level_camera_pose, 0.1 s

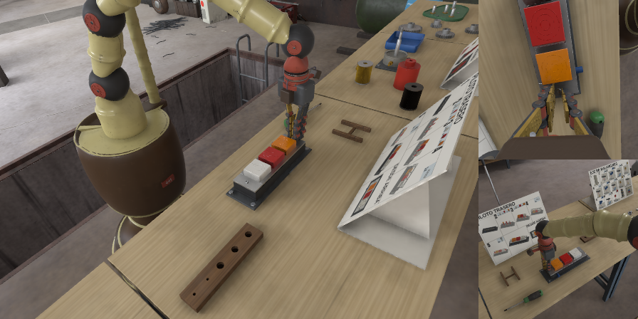R 119 563 763, 0 100 0, -68 0 74, 13. Base. Camera 628, -5 65 76, 100 8 0
R530641441500600500432500574013 B500500500

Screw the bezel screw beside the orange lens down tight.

R529641441500600500405500532013
